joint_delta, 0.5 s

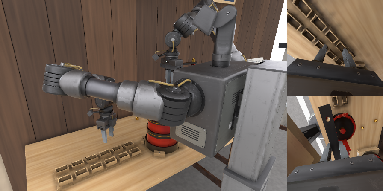R joints 144 8 -95 127 -55 43 -39, 298 -31 384, 0 -1 -100, 98 -18 0, 25. L joints 101 35 -113 116 -71 1 14, 466 245 113, 0 0 -100, 41 -91 0, 50. Torso joints 675. Base. Camera -227 657 631, 68 -65 -35, -69 -72 0

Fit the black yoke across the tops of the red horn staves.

R486488440439461505403475 L500500500500500500501500 B500500500
